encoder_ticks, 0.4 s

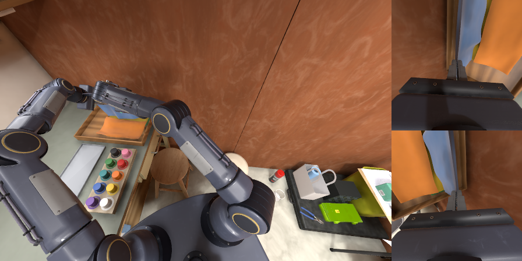R joints -34 76 6 32 -57 72 -15, 688 89 150, 53 -26 -81, 72 -37 59, 2. L joints 12 57 17 43 -17 50 -122, 767 251 149, 53 -26 -81, -73 36 -59, 2. Torso joints 469. Base. Camera 44 -24 675, 57 -21 -80, -34 -94 0
1660,2913,2117,2414,1400,2871,1878,2,2185,2694,2242,2534,1860,2616,666,2,469,0,0,2048

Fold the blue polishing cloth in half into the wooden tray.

1658,2905,2124,2461,1412,2860,1908,0,2198,2678,2232,2586,1852,2602,668,0,469,0,0,2048
